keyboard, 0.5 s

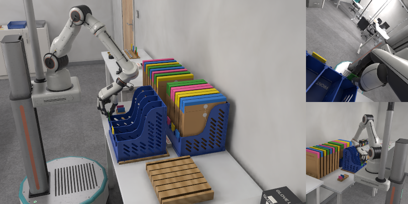R -260 795 1551, -4 100 8, -97 -2 -24, 0, tips 21 56 176, 34 75 178, 8 77 178, -15 60 79, -31 60 72. Base. Camera 958, 0 42 91, 100 0 0

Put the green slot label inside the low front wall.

> d1 f3 w2 k4 e2
